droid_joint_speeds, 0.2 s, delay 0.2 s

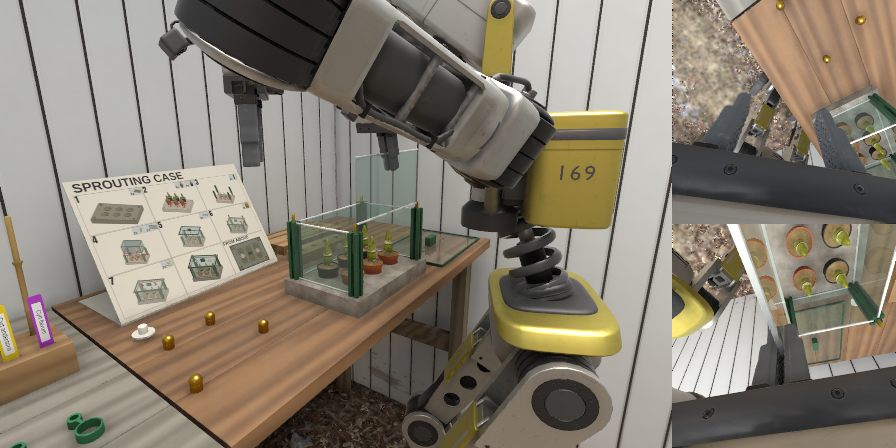R joints 141 22 -103 126 -40 88 19, 224 -98 1082, -10 -28 -96, 94 -34 0, 4. L joints 121 58 -88 113 -63 109 -94, 349 239 1124, 0 0 -100, 44 -90 -1, 64. Torso joints 387. Base. Camera 86 687 1156, 31 -92 -25, -95 -31 -2

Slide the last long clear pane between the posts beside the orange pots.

[-0.04, -0.02, -0.03, 0.04, -0.05, -0.06, 0.03, 1.00, 0.00, 0.00, 0.00, 0.00, 0.00, 0.00, 0.00, 0.41, 0.000, 0.000, 0.000, 0.00]
